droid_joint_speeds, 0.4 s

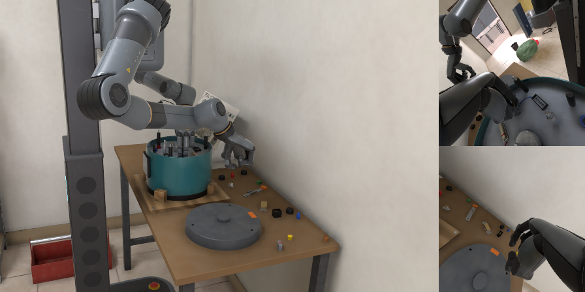R joints -37 44 -27 130 -11 -47 48, 332 -248 204, 0 0 -100, 100 0 0, 1, tips 17 34 108, 25 59 109, 6 44 75, -13 40 67. L joints 7 47 -70 129 42 -51 -33, 224 1 181, -1 -4 -100, 19 98 -4, 6, tips 17 -35 124, 24 -57 126, 6 -58 124, -14 -43 57. Torso joints 837. Base. Camera -178 -1300 682, 37 87 -33, 93 -37 5

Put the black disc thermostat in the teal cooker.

[0.00, 0.00, 0.00, 0.00, 0.00, 0.00, 0.00, 0.98, 0.000, 0.000, 0.000, 0.000, 0.000, 0.000, 0.000, 0.000, 0.000, 0.000, 0.000, 0.000, -0.02, 0.01, -0.01, 0.01, -0.02, 0.00, 0.00, 1.00, 0.000, -0.005, -0.003, 0.000, 0.002, -0.002, 0.000, 0.004, -0.004, 0.000, 0.000, 0.000, 0.000, 0.000, 0.000, 0.000]
